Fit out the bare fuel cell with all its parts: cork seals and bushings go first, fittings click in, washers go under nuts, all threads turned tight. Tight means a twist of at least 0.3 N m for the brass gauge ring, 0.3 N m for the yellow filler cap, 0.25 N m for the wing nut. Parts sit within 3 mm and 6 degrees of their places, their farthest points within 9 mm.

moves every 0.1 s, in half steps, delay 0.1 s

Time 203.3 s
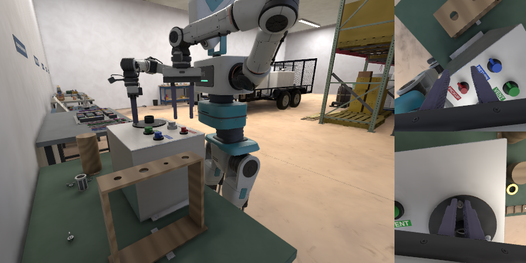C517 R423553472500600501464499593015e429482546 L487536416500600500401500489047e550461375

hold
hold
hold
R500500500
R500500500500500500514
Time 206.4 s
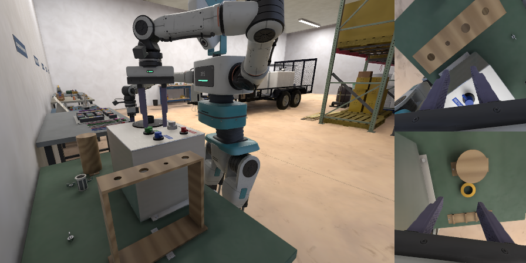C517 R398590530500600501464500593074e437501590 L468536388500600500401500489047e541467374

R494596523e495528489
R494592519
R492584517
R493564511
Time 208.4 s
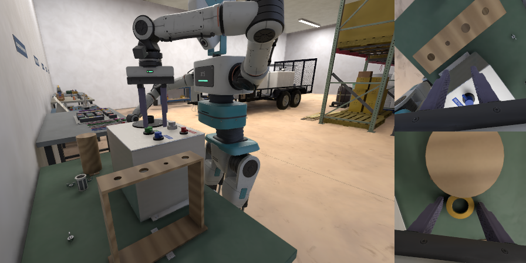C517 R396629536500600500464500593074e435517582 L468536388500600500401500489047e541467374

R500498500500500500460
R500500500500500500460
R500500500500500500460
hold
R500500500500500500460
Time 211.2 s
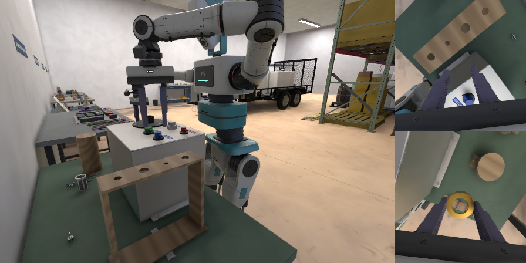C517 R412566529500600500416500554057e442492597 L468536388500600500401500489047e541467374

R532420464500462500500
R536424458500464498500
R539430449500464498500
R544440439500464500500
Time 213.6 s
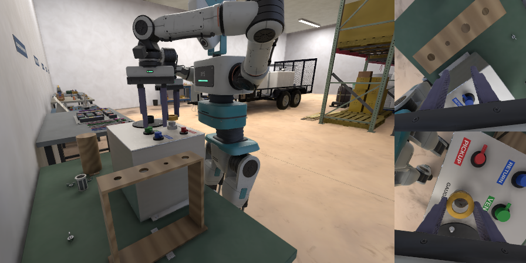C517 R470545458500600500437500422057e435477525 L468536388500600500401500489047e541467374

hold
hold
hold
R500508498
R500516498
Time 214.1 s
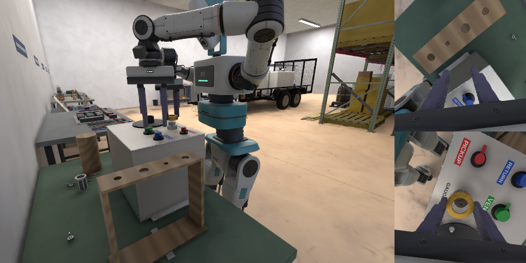C517 R470545458500600500437500422057e435477524 L468536388500600500401500489047e541467374

R500518498
R500518500
R500518502
R500518500
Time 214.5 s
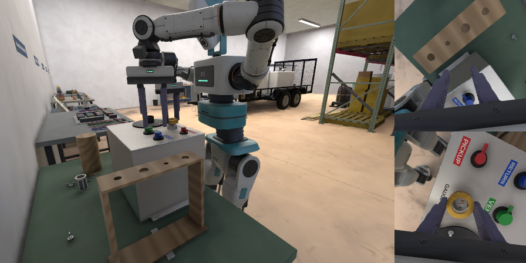C517 R470550458500600500437501422057e435479524 L468536388500600500401500489047e541467374

R500518500
R500516500
R500508500
hold
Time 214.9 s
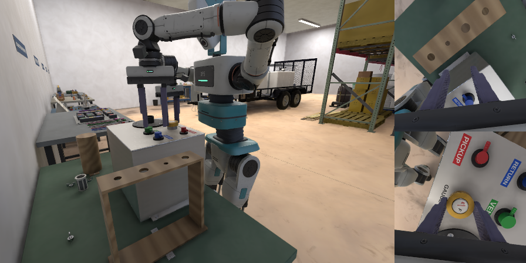C517 R470552458500600500437500422057e435481524 L468536388500600500401500489047e541467374

hold
R500508500500524500500e502492500
R500508500500552500500e504488500
R500508500500578500500e504486502
R500508500500598500500
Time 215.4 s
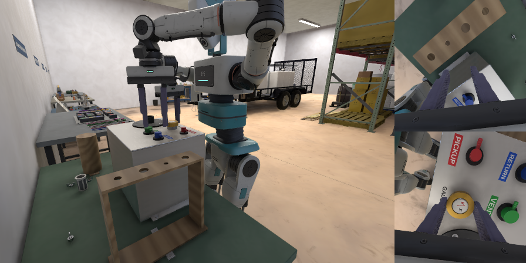C517 R470552458500600500420500441057e435478524 L468536388500600500401500489047e541467374

R500508500500606500500
R500508500500608500500
R500508500500610500500
R500508500500610500500
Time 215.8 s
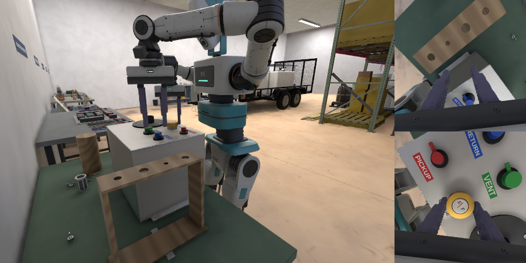C517 R470552458500600500401500515057e437474524 L468536388500600500401500489047e541467374

R500506500502608500500e512474497
R500506500502608500500
R500506500500610500500
R500506500502610500500
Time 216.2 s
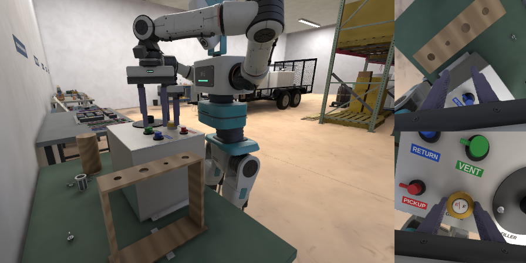C517 R470552458500600500443500582057e439468524 L468536388500600500401500489047e541467374

R500506500502608500500
R500506500502608500500
R500506500502608500500
R500504500500606500500
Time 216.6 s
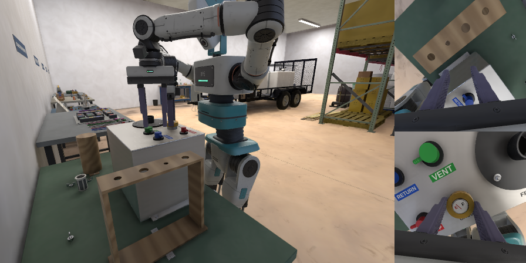C517 R470552458500600500519500598057e442462524 L468536388500600500401500489047e541467374

R500504500500590500500
R500504500502566500500e519476494
R500504500502536500500
R500504500500514500500
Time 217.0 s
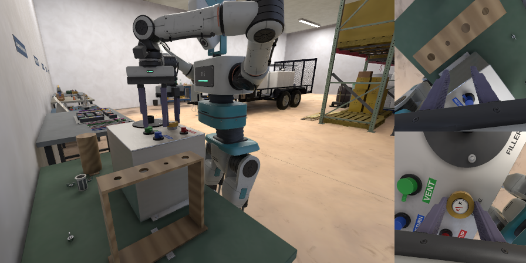C517 R470552458500600500570500571057e446457523 L468536388500600500401500489047e541467374

hold
hold
R500504500502500500512
hold
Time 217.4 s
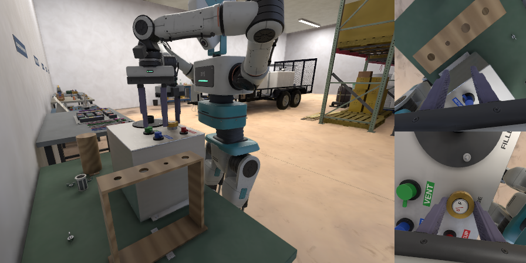C517 R470552458500600500572500569057e446457523 L468536388500600500401500489047e541467374

hold
R500504500
R500500500500496500500
R500500500500476500500
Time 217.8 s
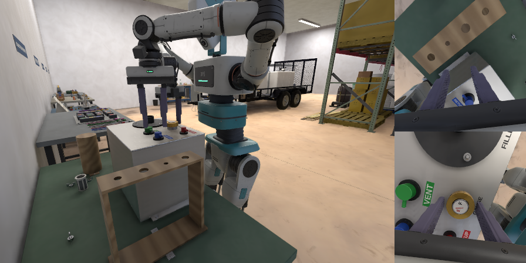C517 R470553458500600500571500570069e446458523 L468536388500600500401500489047e541467374

R500500500500450500500
R500500500500422500500
R500500500500402500500
R500500500500394500500
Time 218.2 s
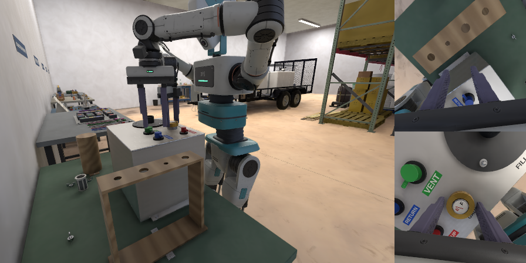C517 R470553458500600500525500597069e443462523 L468536388500600500401500489047e541467374

R500500500500394500500
R500500500500392500500
R500500500500392500500
R500500500500392500500
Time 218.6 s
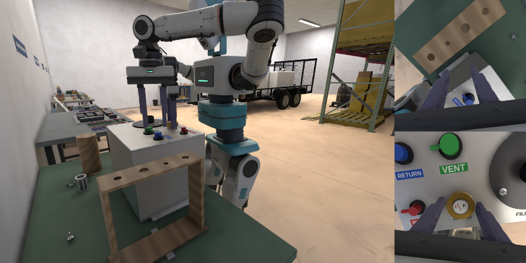C517 R470553458500600500447500585069e439469524 L468536388500600500401500489047e541467374

R500500500500392500500
R500500500500392500500
R500500500500394500500
R500500500500394500500e494518499
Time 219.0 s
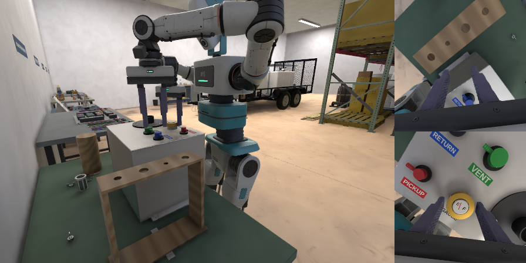C517 R470552457500600500402500520069e437475524 L468536388500600500401500489047e541467374

R500500502502392500500
R500500500500392500500
R500500500500392500500
R500500500500392500500
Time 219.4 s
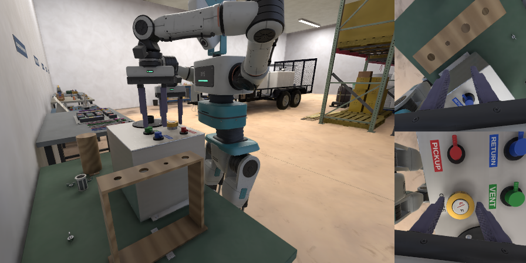C517 R470552458500600500418500443069e435479524 L468536388500600500401500489047e541467374

R500500500502392500500
R500500500500392500500
R500500500500392500500e498512498
R500500500500392500500
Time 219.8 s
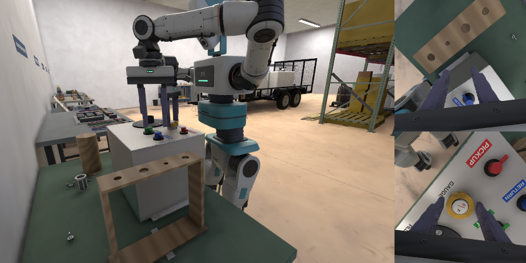C517 R470552458500600500485500401069e434483523 L468536388500600500401500489047e541467374

R500500500502392500500
R500500500502394500500
R500500500500394500500
R500500500500392500500
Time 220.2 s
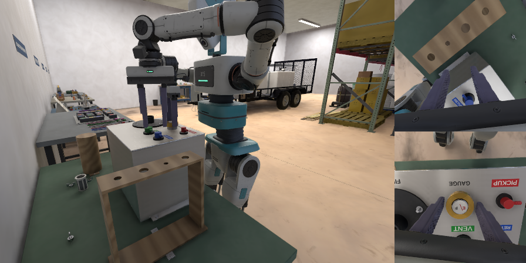C517 R470552458500600500561500421069e434487523 L468536388500600500401500489047e541467374

R500500500500392500500
R500500500500392500500
R500500500500396500500
R500500500500412500500e500500500
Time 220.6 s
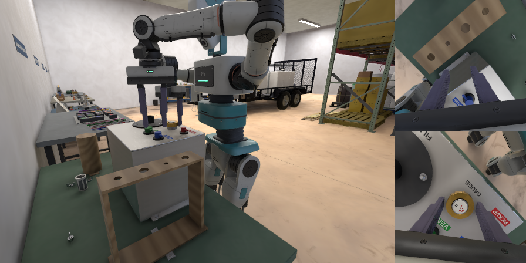C517 R470552458500600500599500489069e433490523 L468536388500600500401500489047e541467374

R500500500500434500500
R500498500500464500500
hold
hold
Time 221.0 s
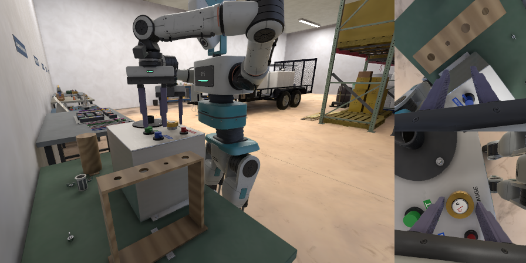C517 R470552458500600500598500520069e433489523 L468536388500600500401500489047e541467374

R500500500500500500460
R500500500500500500460
R500500500500500500460
hold
R500500500500500500460
R500500500500500500490
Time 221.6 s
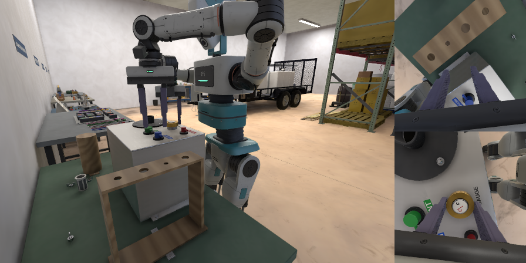C517 R470552458500600500598500520058e433489523 L468536388500600500401500489047e541467374

R500500500500504500490
R500500500500524500490
R500500500500548500500
R500500500500574500500
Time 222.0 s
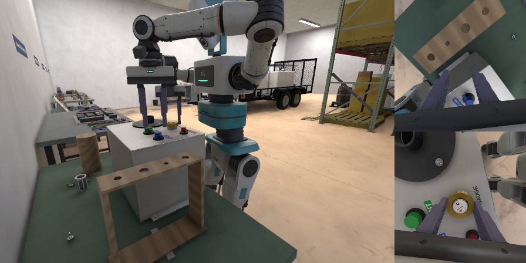C517 R470552458500600500600500508058e433489523 L468536388500600500401500489047e541467374

R500502500500594500500
R500502500500602500500
R500502500500602500500
R500502500500602500500
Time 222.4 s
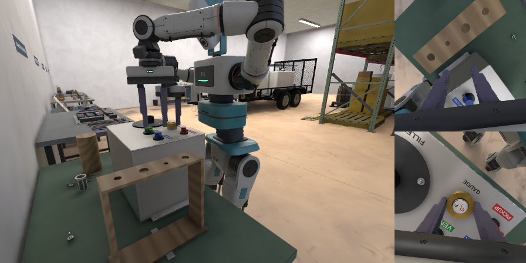C517 R470552458500600500581500442058e434487523 L468536388500600500401500489047e541467374

R502502500500604500500
R502502500500604500500e504482500
R502502500500602500500
R502502500500602500500
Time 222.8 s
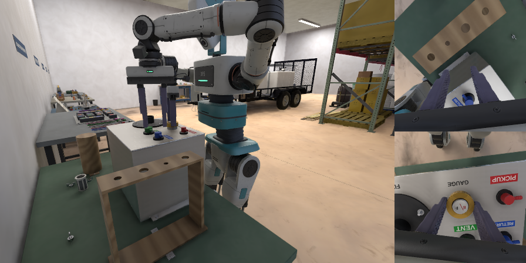C517 R470552458500600500518500402058e434484523 L467536388500600500401500489047e541467374

R502502500500604500500
R502502500500604500500
R502502500500602500500
R502502500500602500500e506478499
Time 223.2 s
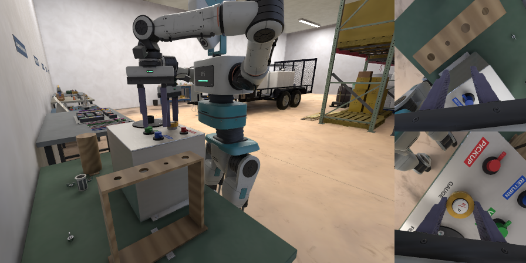C517 R470552458500600500443500418058e435481524 L468536388500600500401500489047e541467374

R502502500500604500500
R502502500500604500500
R502502500500602500500
R500502498500602500500
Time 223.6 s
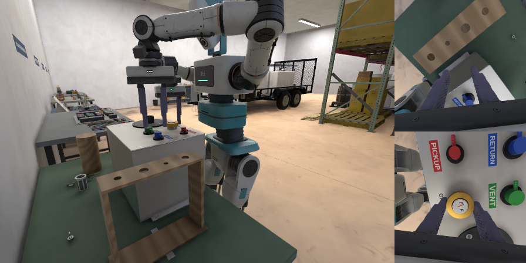C517 R470552458500600500402500481058e436476524 L468536388500600500401500489047e541467374

R500502498500604500500
R500502498500604500500e512474499
R500502498500602500500
R500502500500602500500
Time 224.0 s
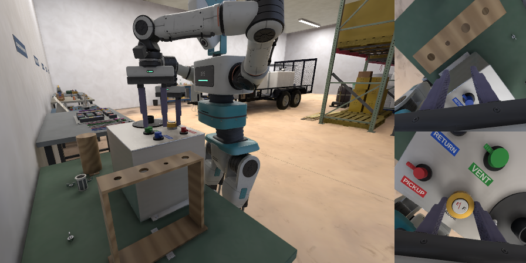C517 R470552458500600500416500555058e438471524 L468536388500600500401500489047e541467374

R500502500500604500500
R500502500500604500500
R500502500500602500500
R500502500500602500500
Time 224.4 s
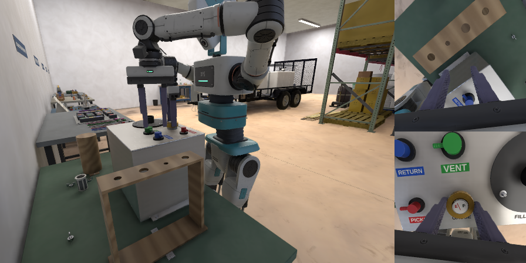C517 R470553458500600500479500598058e440466524 L468536388500600500401500489047e541467374

R500502500500604500500
R500502500502604500500
R500502500502600500500e522466496
R500502500502582500500
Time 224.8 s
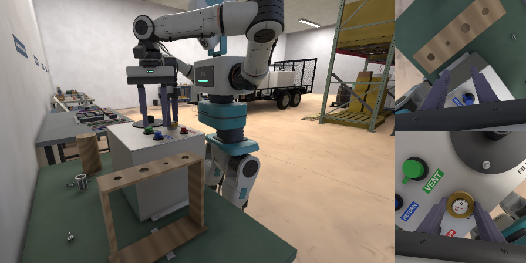C517 R470553458500600500553500585058e444460523 L468536388500600500401500489047e541467374

R500502500502562500500
R500500500500534500500
R500500500500512500500
hold
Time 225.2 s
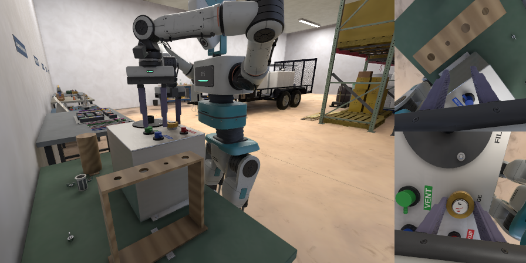C517 R470553458500600500581500559058e446457523 L468536388500600500401500489047e541467374

hold
R500500500502500500511
hold
hold
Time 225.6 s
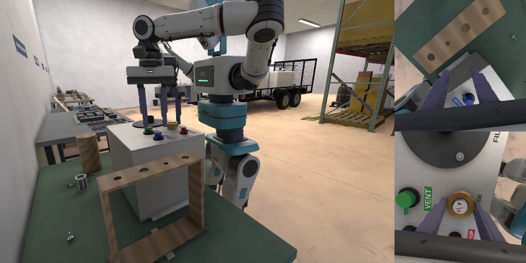C517 R470553458500600500581500558059e447457523 L468536388500600500401500489047e541467374

hold
R500500500500494500500
R500500500500476500500
R500500500500452500500
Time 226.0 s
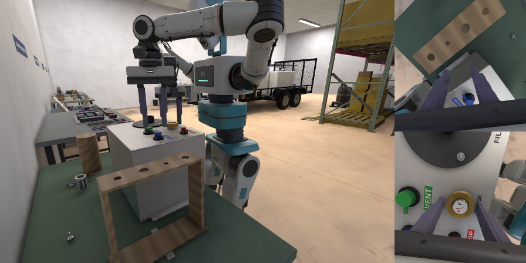C517 R470553458500600501577500564069e446458523 L468536388500600500401500489047e541467374

R500500500500426500500
R500500500500408500500
R500500500500400500500
R500502500500396500500
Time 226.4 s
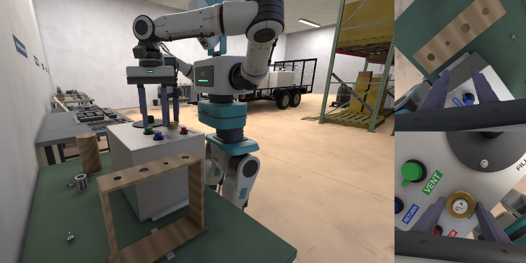C517 R470553458500600500523500597069e442463523 L468536388500600500401500489047e541467374

R500502500500396498500
R500500500500398498500
R500500500500398500500
R500500500500396500500
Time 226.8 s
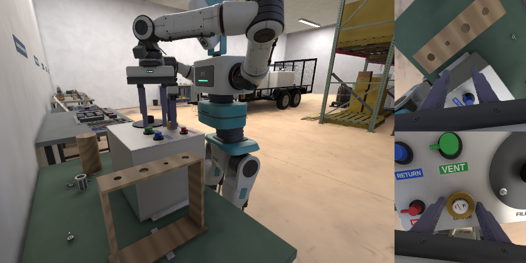C517 R470553458500600500448500585069e439470524 L468536388500600500401500489047e541467374

R500500500500396500500
R500500500500398500500
R500500500500398500500
R500500500500398500500
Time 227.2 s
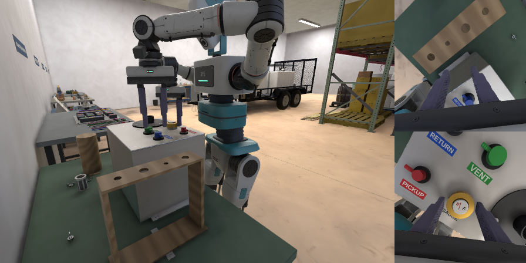C517 R470553458500600501403500524069e437475524 L468536388500600500401500489047e541467374

R500500500500396500500e494516501
R500500500500396498500
R500500500500398498500
R500500500500398500500
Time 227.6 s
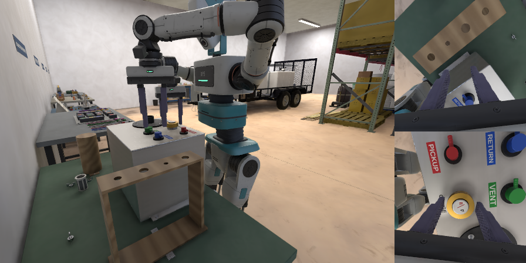C517 R470553458500600500414500449069e435479524 L468536388500600500401500489047e541467374

R500500500500396500500
R500500500500396500500
R498502500500398500500
R500502500500398500500e498508500
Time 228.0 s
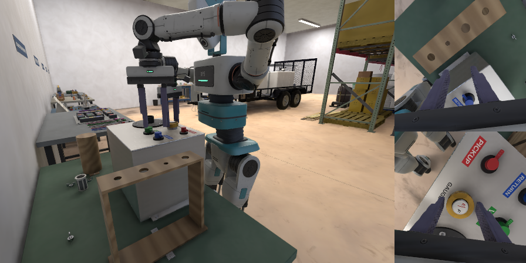C517 R470553458500600500474500403069e434484523 L468536388500600500401500489047e541467374

R500500500500398500500
R500500500500396500500
R500500500500396500500
R500500500500398500500
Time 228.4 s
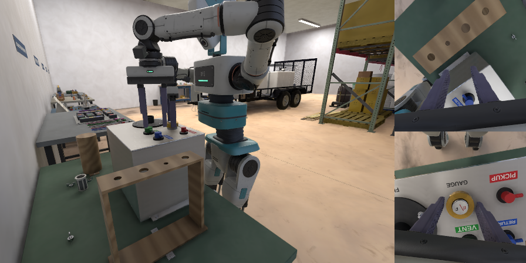C517 R470553458500600500549500413069e434486523 L468536388500600500401500489047e541467374

R500500500500398500500
R500500500502396500500
R500500500502396500500
R500500500500400500500
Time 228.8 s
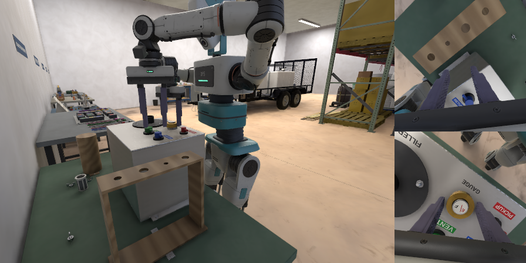C517 R470553458500600501596500472069e433489523 L468536388500600500401500489047e541467374

R500500500500418500500
R500500500500438500500
R500500500500466500500
R500500500500488500500
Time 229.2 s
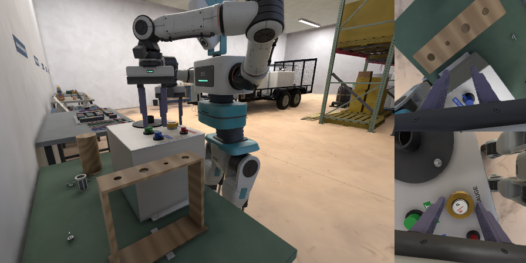C517 R470553458500600501598500519069e433491522 L468536388500600500401500489047e541467374

hold
R500500500500500500460
R500500500500502500460
R500500500500502500460
hold
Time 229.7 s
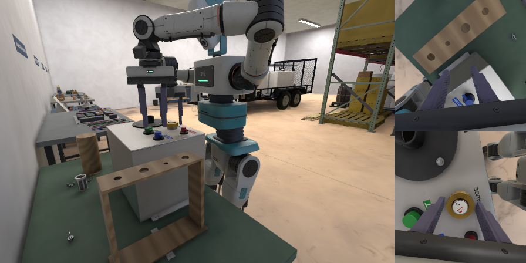C517 R470553458500600501598500519069e433491522 L468536388500600500401500489047e541467374

hold
R500500500500500500460
R500500500500504500490
R500500500500524500490
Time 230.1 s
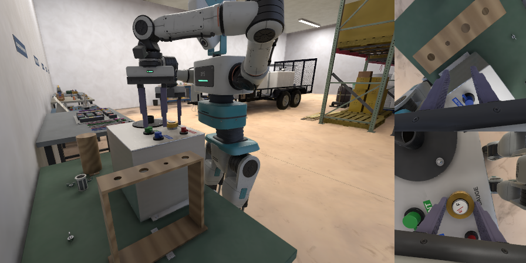C517 R470553458500600501598500519058e433491522 L468536388500600500401500489047e541467374

R500500500500548500490
R500500500500574500500e500484504
R500500500500592500500
R500500500500600500500
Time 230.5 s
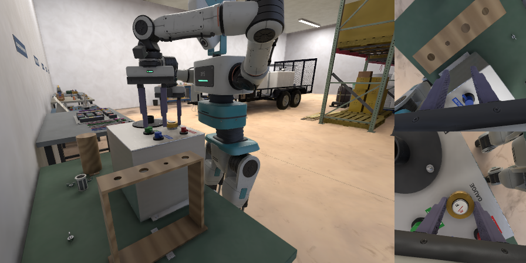C517 R470553458500600501597500477058e433488523 L468536388500600500401500489047e541467374

R500500500500604502500
R500500500500604502500
R500500500500602502500
R500500500500602502500
